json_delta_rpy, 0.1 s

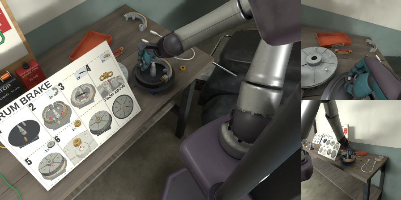R 523 109 67, 5 33 -94, 99 -14 0, 8, tips 15 30 124, 17 62 125, 7 43 71, -10 40 63, -21 39 57. Base. Camera -120 406 843, 50 -26 -82, -47 -89 0

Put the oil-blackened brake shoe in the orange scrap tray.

{"arm": {"position": {"x": 0.1, "y": 0.1, "z": 1.0}, "grip": 0.00, "middle": {"middle_x": 0.0, "middle_y": 0.0, "middle_z": -1.0}}}
